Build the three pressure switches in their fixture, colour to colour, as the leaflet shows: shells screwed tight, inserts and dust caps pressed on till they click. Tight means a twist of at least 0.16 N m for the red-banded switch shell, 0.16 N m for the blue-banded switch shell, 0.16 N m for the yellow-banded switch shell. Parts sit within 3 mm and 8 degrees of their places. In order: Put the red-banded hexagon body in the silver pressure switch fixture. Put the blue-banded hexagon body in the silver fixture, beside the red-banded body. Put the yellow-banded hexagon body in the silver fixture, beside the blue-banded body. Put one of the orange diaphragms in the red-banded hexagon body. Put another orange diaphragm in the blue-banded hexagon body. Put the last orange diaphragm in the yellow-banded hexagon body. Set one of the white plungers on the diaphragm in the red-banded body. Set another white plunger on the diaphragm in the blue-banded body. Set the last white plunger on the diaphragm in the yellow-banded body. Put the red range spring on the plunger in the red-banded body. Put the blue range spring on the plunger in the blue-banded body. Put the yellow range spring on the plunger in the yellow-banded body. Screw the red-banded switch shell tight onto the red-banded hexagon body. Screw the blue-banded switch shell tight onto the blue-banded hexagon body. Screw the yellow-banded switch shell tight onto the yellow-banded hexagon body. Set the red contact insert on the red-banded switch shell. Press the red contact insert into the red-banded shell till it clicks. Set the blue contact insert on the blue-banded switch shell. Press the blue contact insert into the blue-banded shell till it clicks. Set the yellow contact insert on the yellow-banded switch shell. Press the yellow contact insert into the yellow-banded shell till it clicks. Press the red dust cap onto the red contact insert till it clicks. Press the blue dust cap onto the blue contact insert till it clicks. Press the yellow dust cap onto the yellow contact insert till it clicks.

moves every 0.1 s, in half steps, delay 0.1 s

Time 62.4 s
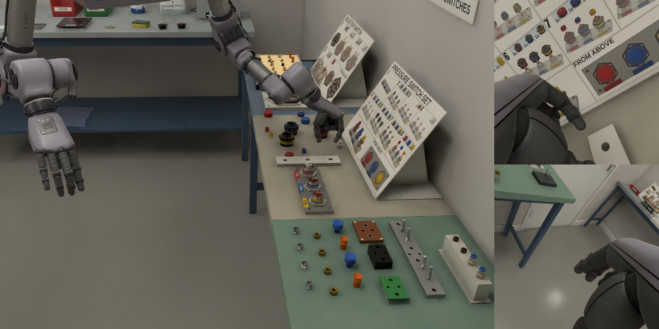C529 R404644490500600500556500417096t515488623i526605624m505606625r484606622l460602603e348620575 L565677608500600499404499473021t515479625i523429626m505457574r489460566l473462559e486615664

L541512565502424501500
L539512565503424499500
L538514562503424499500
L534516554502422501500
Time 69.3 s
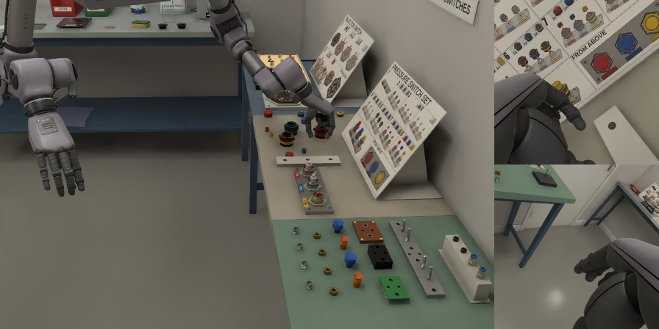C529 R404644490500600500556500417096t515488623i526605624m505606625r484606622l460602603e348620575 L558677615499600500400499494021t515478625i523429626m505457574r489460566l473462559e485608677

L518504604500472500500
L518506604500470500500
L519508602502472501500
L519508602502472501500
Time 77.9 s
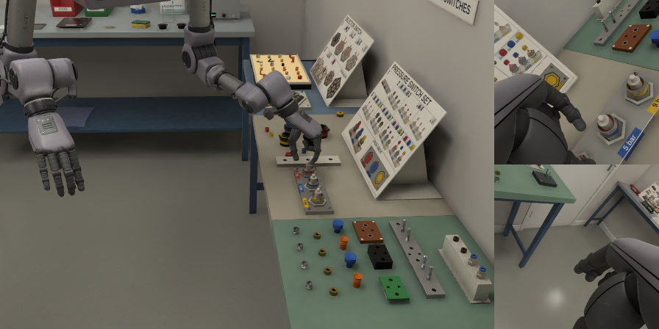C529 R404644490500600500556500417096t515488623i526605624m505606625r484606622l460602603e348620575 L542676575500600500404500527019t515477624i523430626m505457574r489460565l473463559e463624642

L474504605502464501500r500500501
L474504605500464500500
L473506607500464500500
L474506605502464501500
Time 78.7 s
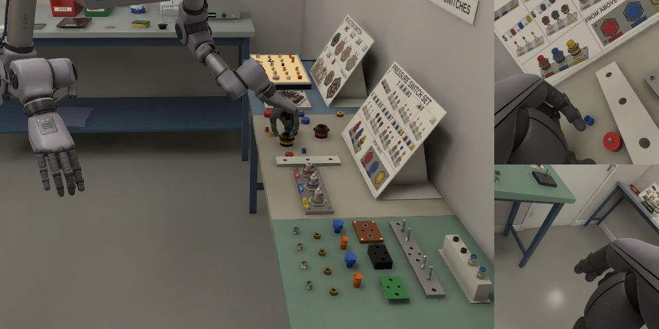C529 R404644490500600500556500417096t515488623i526605624m505606625r484606622l460602603e348620575 L530678620500600500404499473019t515477624i523430626m505457574r489460566l473463559e455609675

L474510605502464501500
L474510603500464500500
L472514603500464500500
L474516597502466501500
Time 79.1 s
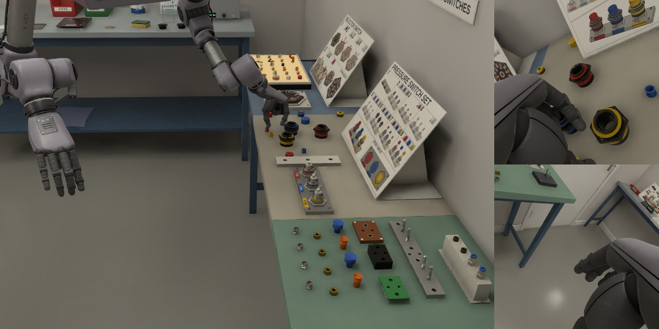C529 R404644490500600500556500417096t515488623i526605624m505606625r484606622l460602603e348620575 L524680643500600499414499448019t515477624i523430626m505457574r489460566l473463559e456598689

L480520582502466501500
L485520560502470501500
L491512531502484501500
L497504509
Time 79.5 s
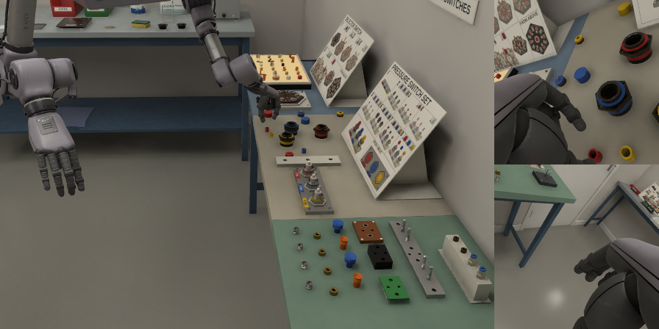C529 R404644490500600500556500417096t515488623i526605624m505606625r484606622l460602603e348620575 L519684661500600500429500429019t515477624i523430626m505457574r489460566l473463559e458591696

L500502500500500500500
hold
L501500498
hold
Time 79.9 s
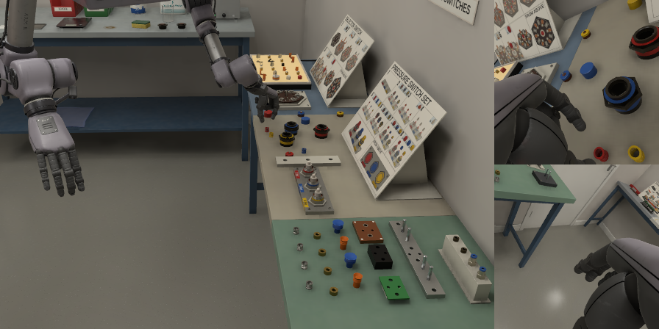C529 R404644490500600500556500417096t515488623i526605624m505606625r484606622l460602603e348620575 L519684662499600500431500428019t515477624i523430626m505457574r489460566l473463559e458590696

hold
L500514500t500496500i500505500
L500528500t500495500i500506500
L500534500t500495500i500506500
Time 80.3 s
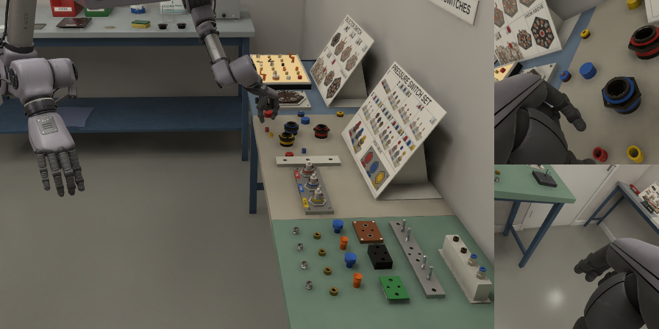C529 R404644490500600500556500417096t515488623i526605624m505606625r484606622l460602603e348620575 L519685662499600500431500428019t515477624i523430626m505457574r489460566l473463559e458591695

L500534500t500495500i500506500
L500528500t500496500i500506500
L500520500t500496500i500506500
L500510500t500496500i500507500
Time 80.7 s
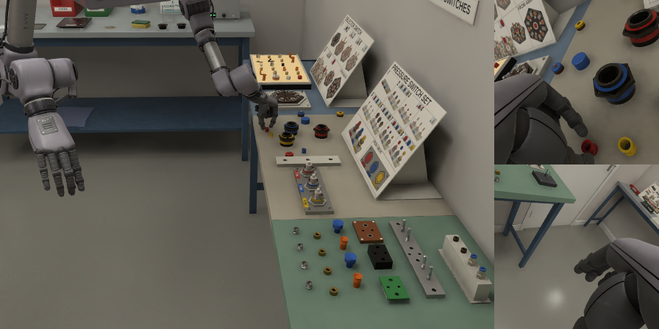C529 R404644490500600500556500417096t515488623i526605624m505606625r484606622l460602603e348620575 L519692662499600500431499428008t515470624i522439626m505457574r489460566l473463559e457596691

L500504500t500496500i500507500
Lt500499500i500503499
Lt501495498i500506497m500500498r500499498l500500498
L501498498500502500500m500500497r500500497
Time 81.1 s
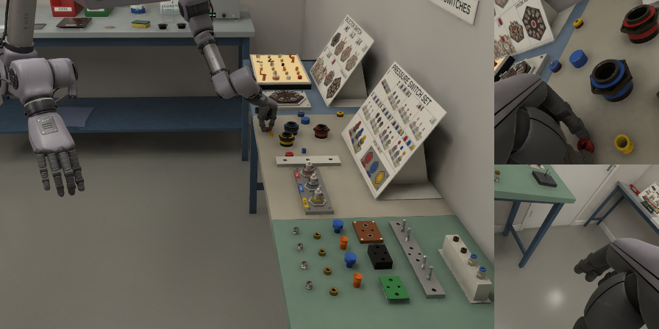C529 R404644490500600500556500417096t515488623i526605624m505606625r484606622l460602603e348620575 L519694662499600500431500428004t515469625i521443627m505457574r489460566l473463559e456596691

L504480489500510500500t501491498i499507498m500500497l500500497
L509462474500522500500m500500497r500500497
L518456449500530500500
L527458425500532500500t501494499i499508498m500500497r500499497l500499498
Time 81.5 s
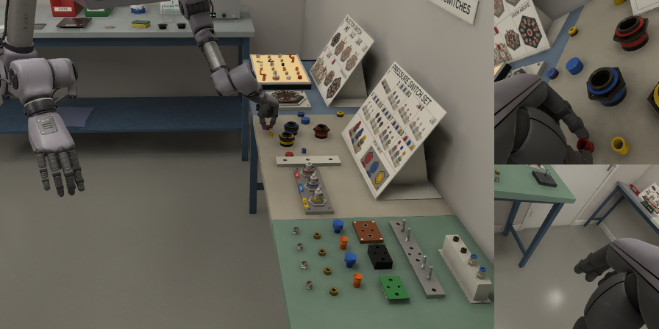C529 R404644490500600500556500417096t515488623i526605624m505606625r484606622l460602603e348620575 L520690659499600500425500434003t515467624i521443626m505457571r489460563l473463557e457595692

L533462406500532500500
L534468404500532500500
L535472400500534500500
L535476400500534500500
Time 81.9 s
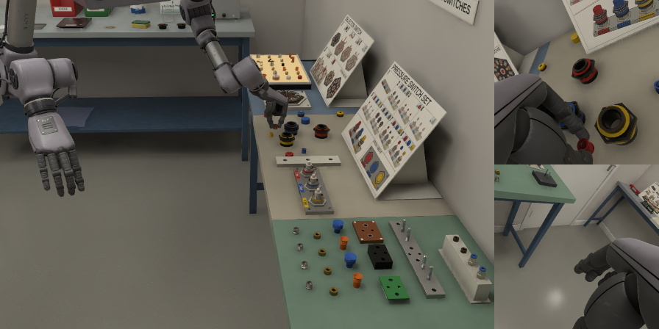C529 R404644490500600500556500417096t515488623i526605624m505606625r484606622l460602603e348620575 L526682643499600500413500451003t514468625i521444627m505457568r489459560l473462555e458600688

L535480402498532499500
L536482398498534499500
L536484398500532500500
L535488400500532500500
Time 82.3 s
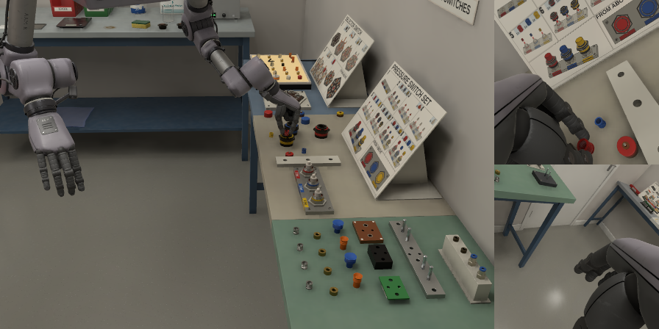C529 R404644490500600500556500417096t515488623i526605624m505606625r484606622l460602603e349620575 L535677619500600500403500477003t514468625i521444627m505457568r489459560l473462555e460610676

L535490400498532499500
L536494398498534499500
L535500402500534500500
L531506411500532500500t502493498m500499499
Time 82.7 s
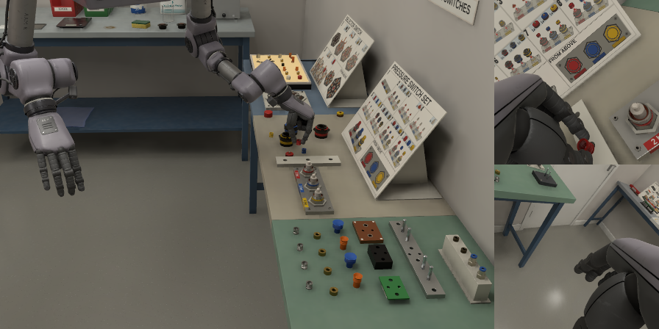C529 R404644490500600500556500417096t515488623i526605624m505606625r484606622l460602603e349620575 L542675597500600501400500501003t514468625i521444627m505457568r489459560l473462555e465619660

L523516436498526499500
L514524460498522499500
L506518483
L502506494
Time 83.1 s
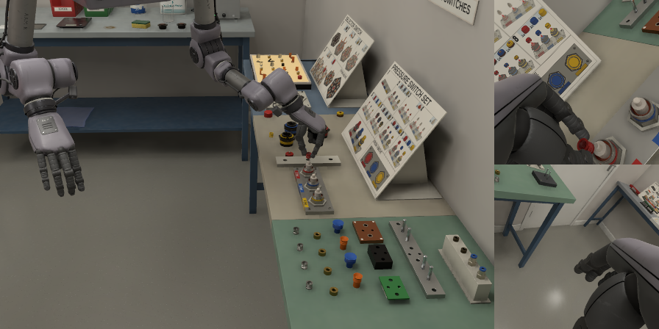C529 R404644490500600500556500417096t515488623i526605624m505606625r484606622l460602603e349620575 L548678582500600501402500522003t515468625i521444627m505456567r489459560l473462555e470623649

hold
hold
L499508502
L500516500
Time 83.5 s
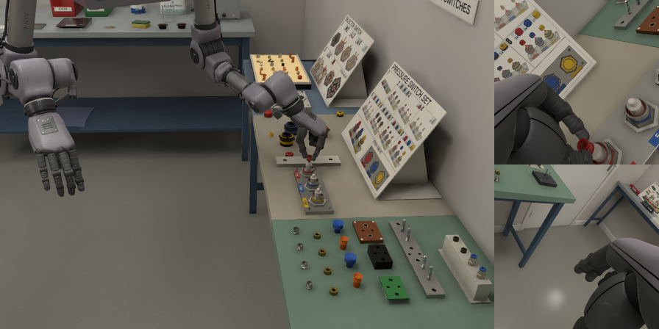C529 R404644490500600500556500417096t515488623i526605624m505606625r484606622l460602603e348620575 L548679582500600500403500523003t515468625i521444627m505456567r489459560l473462555e470623648

L500518500
L501514498
hold
hold
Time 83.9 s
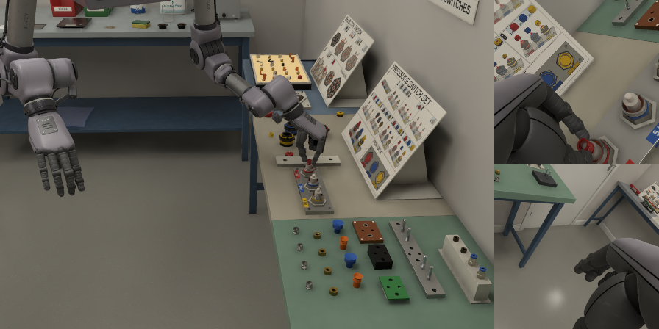C529 R404644490500600500556500417096t515488623i526605624m505606625r484606622l460602603e348620575 L548682581500600500403500523003t515468625i521444627m505456567r489459560l473462555e470623647

hold
hold
hold
Lt501496499i499504498
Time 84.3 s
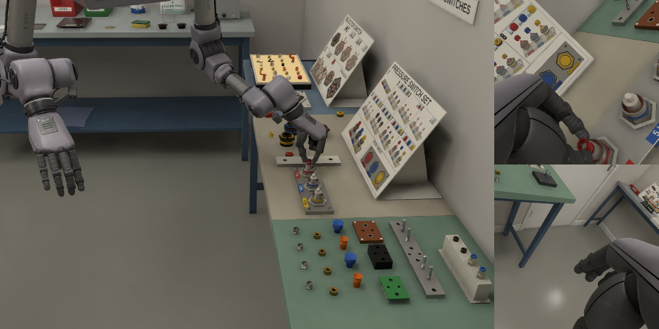C529 R404644490500600500556500417096t515488623i526605624m505606625r484606622l460602603e348620575 L548682581500600500403500523003t515468625i521444627m505456567r489459560l473462555e470623647

Lt500501500i500501500
Li500499500
L500500500500502500500t500501500i500499500
Li500499500
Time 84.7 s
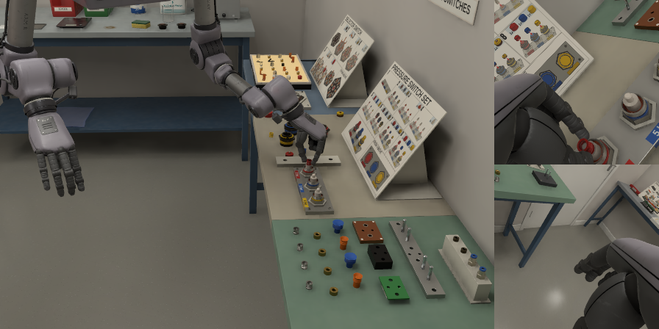C529 R404644490500600500556500417096t515488623i526605624m505606625r484606622l460602603e348620575 L548682581500600500403500523005t514469625i521443627m505456567r489459560l473462555e470623647

L499496502t500501500i500499500
L499476504t500505500i500495500
L499458515t501507500i501491499m500501503r500501503l500501502
L502466549t501509500i501489499m500501505r500501504l500501503
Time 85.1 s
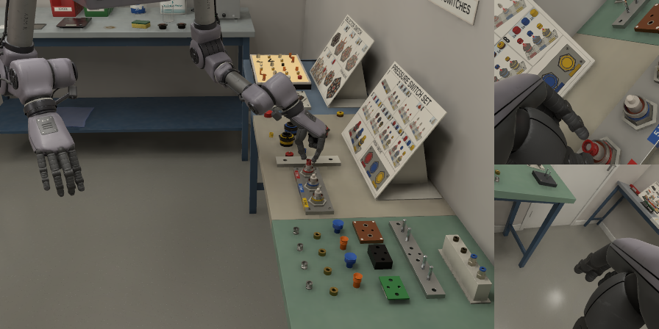C529 R404644490500600500556500417096t515488623i526605624m505606625r484606622l460602603e348620575 L548678582500600500403500524009t514472625i522439627m505456567r489459560l473462555e470623648

L504486586m500500505r500500504l500501504
L504502608t500503500m500500504r500500503l500500503
L504512609t500499500
L504520603
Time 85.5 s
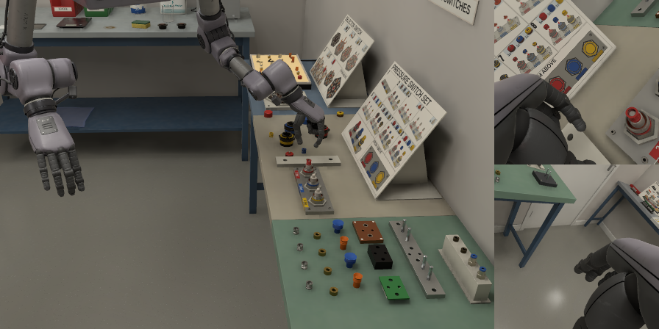C529 R404644490500600500556500417096t515488623i526605624m505606625r484606622l460602603e348620575 L548676601500600501403500524021t515479625i523430626m505456573r489460565l473463559e474615667

L503526599m500500501
L502532579
L500536553
L500524525
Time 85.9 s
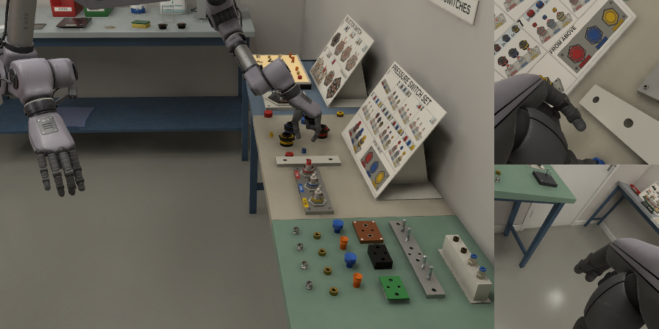C529 R404645490500600500556500417096t515488623i526605624m505606625r484606622l460602603e348620575 L549681619500600500403500524019t515477625i523430626m505457574r489460566l473462559e480602685

hold
L502500501
L500500500
L500502500t500497500i500503500
L500514500t500494500i500506500
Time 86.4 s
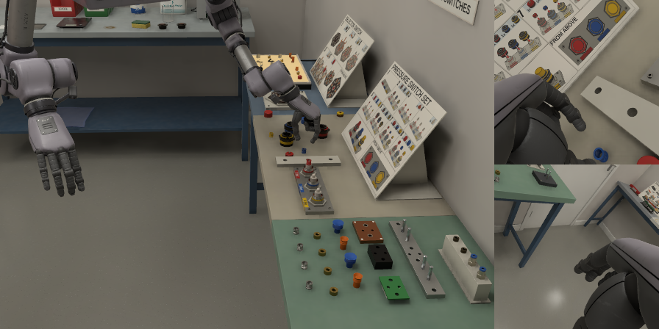C529 R404644490500600500556500417096t515488623i526605624m505606625r484606622l460602603e348620575 L549684622500600500403500524019t515477625i523430626m505457574r489460566l473462559e480601686

L500528500
L500534500t500494500i500506500
L500534500t500495500i500506500
L500528500t500495500i500506500
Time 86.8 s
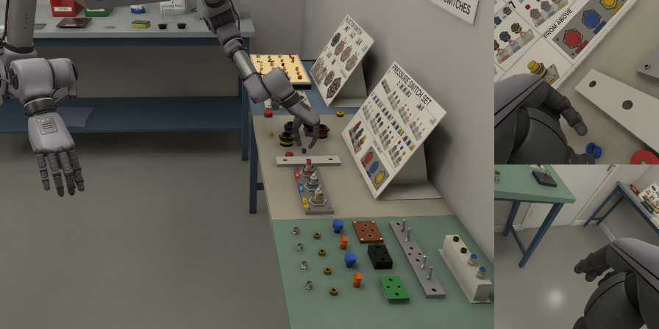C529 R404644490500600500556500417096t515488623i526605624m505606625r484606622l460602603e348620575 L549690622500600500403500524009t515470625i522437626m505457574r489460566l473462559e478604684

L500520500t499495500i499506500
L500510500t499495500i499506500
Lt500497499i500504499
Lt502494498i500506497m500500498r500500498l500500498
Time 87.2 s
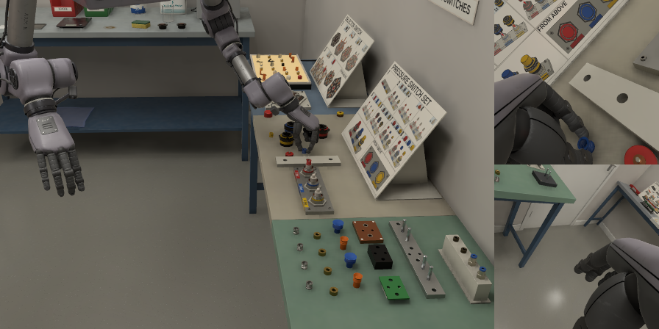C529 R404644490500600500556500417096t515488623i526605624m505606625r484606622l460602603e348620575 L549694622500600500403500524003t514467625i521442627m505457574r489460566l473462559e477607681

Lm500500497r500500497
L498498499t502491498i500508498m500500497l500500497
L500478489500502500500t501492498m500500497r500500497
L500458477500506500500
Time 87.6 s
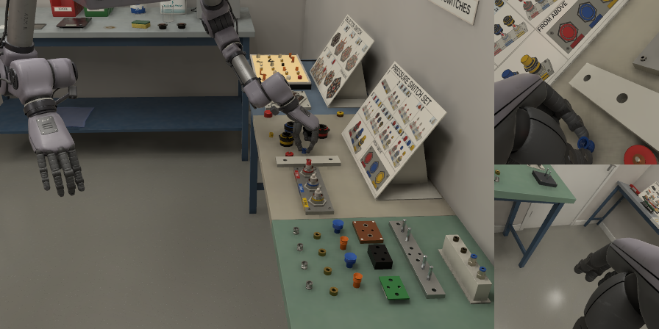C529 R404644490500600500556500417096t515488623i526605624m505606625r484606622l460602603e348620575 L549693622500600500403500524002t515466625i521442626m505457571r489460563l473462557e476606681

L503446450500508500500m500500497r500499498l500499498
L501444424500508500500
L500448404500508500500
L499456402502508501500
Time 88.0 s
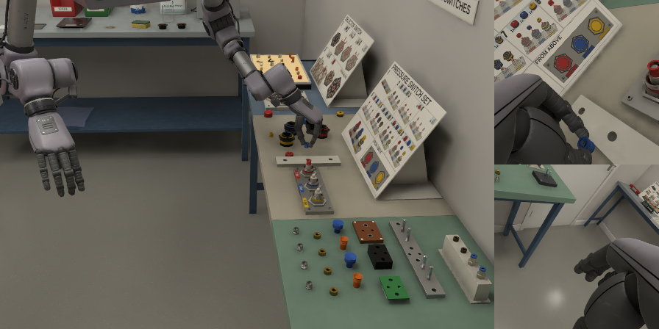C529 R404644490500600500556500417096t515488623i526605624m505606625r484606622l460602603e348620575 L549682609500600500404500529002t514466625i521442627m505456568r489459560l473462555e478607679

L499462396499510502500
L500468392499510502500
L501476394500508500500
L500484392500508500500
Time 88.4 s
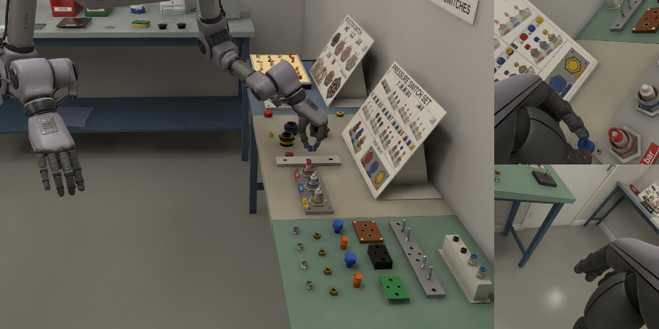C529 R404644490500600500556500417096t515488623i526605624m505606625r484606622l460602603e349620575 L549675589500600500406499535002t514466625i521442627m505457568r489459560l473461554e475618661

L501498396500508500500
L502510405500508500500
L499526436500508500500t503493499i499509497m500500499r500499499
L499534466500506500500
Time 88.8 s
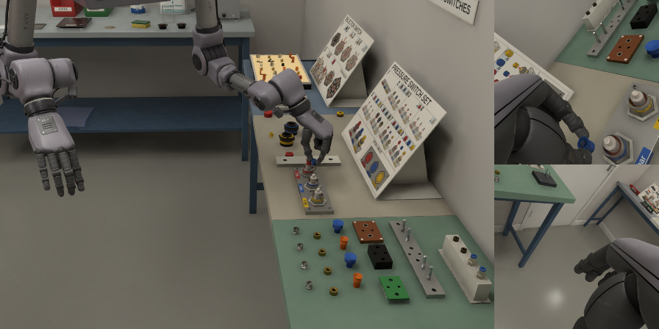C529 R404644490500600500556500417096t515488623i526605624m505606625r484606622l460602603e349620575 L549674565499600500409499541002t514466625i521442627m505457568r489459560l473461554e472625637

L500526489
hold
L500500500498500499500
hold
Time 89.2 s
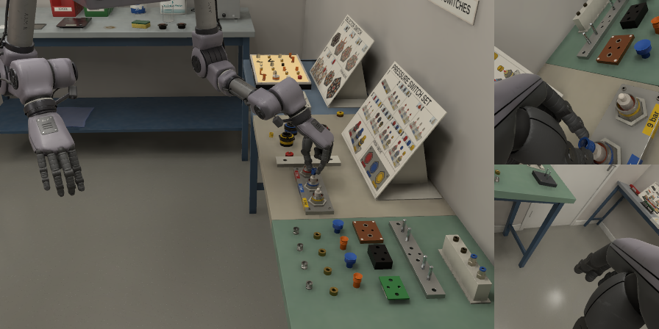C529 R404644490500600500556500417096t515488623i526605624m505606625r484606622l460602603e349620575 L549679563499600501410499543002t515467625i521442626m505457567r488458560l473461554e472625633

L499502502
L499510502
L500516500
L500514500
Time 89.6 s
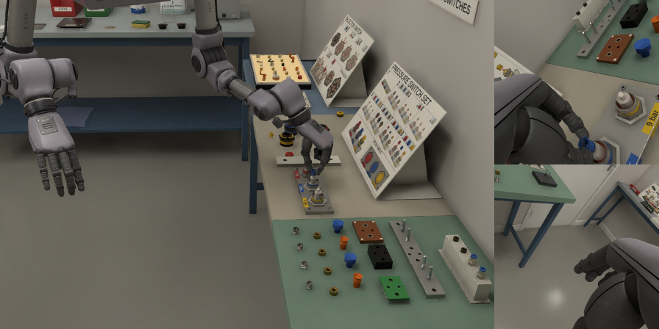C529 R404644490500600500556500417096t515488623i526605624m505606625r484606622l460602603e348620575 L549680563500600500410500543002t515467625i521442626m505457567r488458560l473461554e472625633

L500512500
L500508500
hold
hold
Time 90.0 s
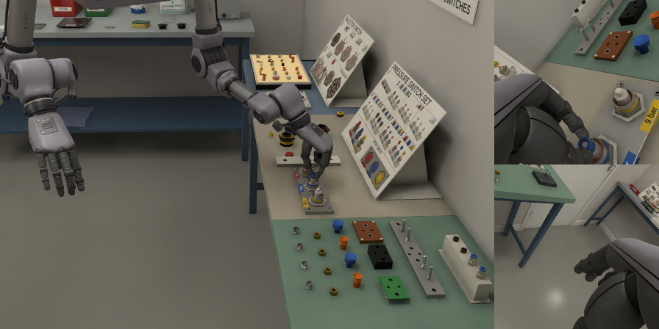C529 R404644490500600500556500417096t515488623i526605624m505606625r484606622l460602603e348620575 L549682563500600500410500543002t515467625i521443626m505457567r488458560l473461554e472625633

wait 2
Lt501496499i500504499
L500500500500498500500t500501500i500501500
L500500500500500500500i500499500
L500502500500504500500t500501500
L499500502500502500500i500499500
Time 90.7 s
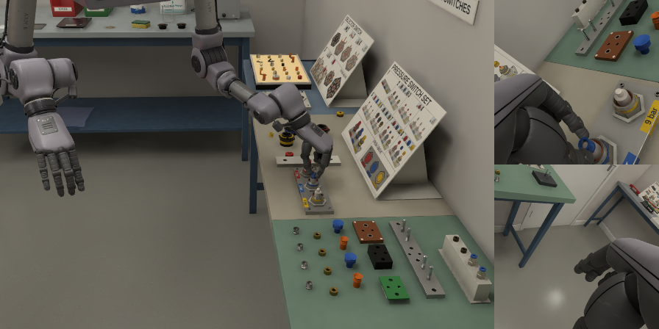C529 R404644490500600500556500417096t515488623i526605624m505606625r484606622l460602603e348620575 L549682562500600500410500543004t515468626i521442627m505457567r488458560l473461554e472625632

L499496502t500501500i500499500
L499478502500498500500t500505500i500495500
L497462509500496500500t500506499i501493499m500500503r500501503l500501502
L489468538500490500500t500508499i501491499m500500505r500501505l500501504
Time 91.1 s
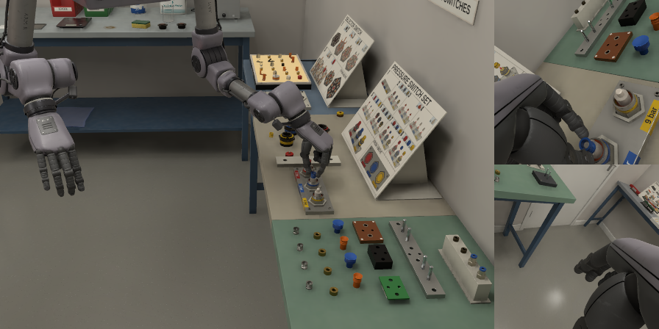C529 R404644490500600500556500417096t515488623i526605624m505606625r484606622l460602603e348620575 L549681563500600500410500544006t515469626i522440627m505457567r488458560l473461554e472625633

L480482574500484500500i501493499m500500506r500501505
L474492593502482501500l500500503
L472496598502482501500t500501500r500501502
L472502596500482500500m500500501
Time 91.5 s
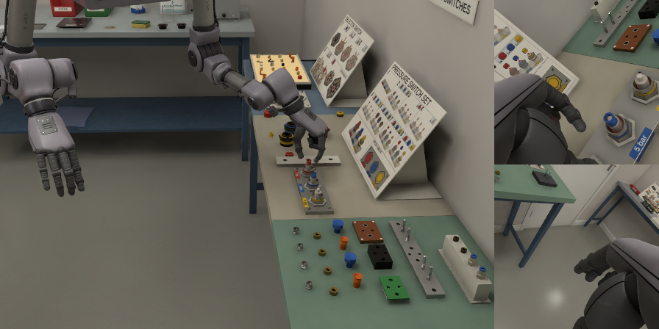C529 R404644490500600500556500417096t515488623i526605624m505606625r484606622l460602603e348620575 L545675576500600500406500534019t515477625i522431625m505457573r489459565l473462558e468623646

L472504598500480500500
L472504598500480500500
L472506598500482500500
L474508599500482500500
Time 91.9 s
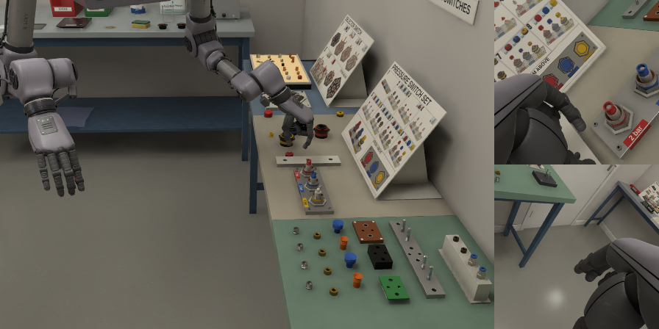C529 R404644490500600500556500417096t515488623i526605624m505606625r484606622l460602603e348620575 L539675597500600500402500520019t515477625i523430625m505457574r489460566l473462559e463616665

L474508599502482501500
L472510598502482501500
L472510598500482500500
L471512600500480500500
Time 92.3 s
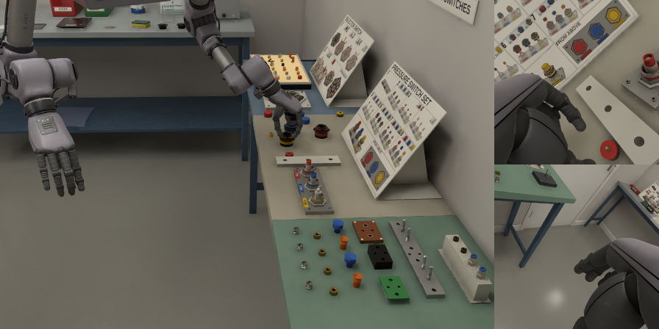C529 R404644490500600500556500417096t515488623i526605624m505606625r484606622l460602603e348620575 L534677616500600500400500509019t515477625i523430625m505457574r489460566l473462559e462605683

L472512596500480500500
L472516592500482500500
L475520589502482501500
L479522571500482500500
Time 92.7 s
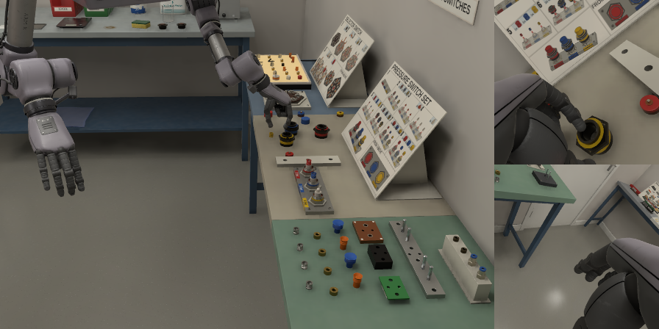C529 R404644490500600500556500417096t515488623i526605624m505606625r484606622l460602603e348620575 L527680640500600500400500492019t515477625i523430625m505457574r489460566l473462559e462591696

L486524552500486500500
L493516527500492500500
L497506508
hold
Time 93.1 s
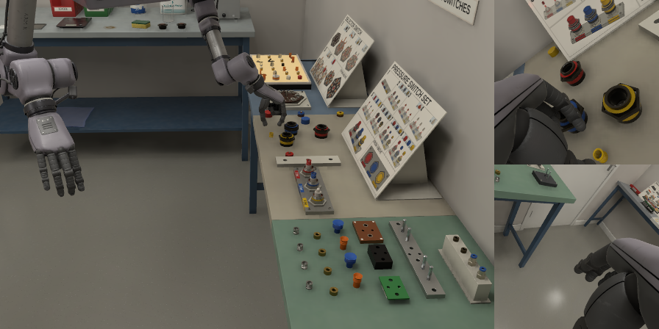C529 R404644490500600500556500417096t515488623i526605624m505606625r484606622l460602603e348620575 L523684651500600500402500482019t515477625i523430625m505457574r489460566l473462559e461586699

hold
L500514500t500497500i500501500
L500528500t500494500i500504500
L498534499
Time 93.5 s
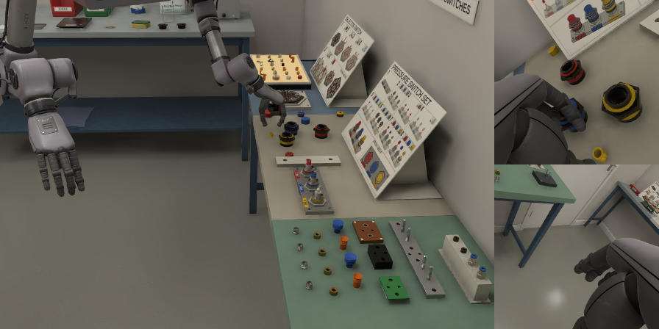C529 R404644490500600500556500417096t515488623i526605624m505606625r484606622l460602603e348620575 L523685651500600500402500482019t515477625i523430625m505457574r489460566l473462559e460587699

L500534500t500495500i500504500
L500526500t500495500i500504500
L500518500t500495500i500504500
L500510500t500495500i500504500
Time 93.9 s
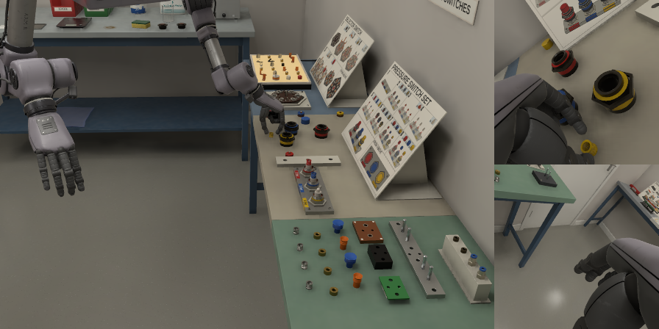C529 R404644490500600500556500417096t515488623i526605624m505606625r484606622l460602603e348620575 L523692651500600500402500482010t515471625i522435625m505457574r489460566l473462559e459592695

L500504500t500495500i500504500
Lt500495500i500504500
Lt500499500i500501500
Lt501495498i500504498m500500499r500500499l500500499
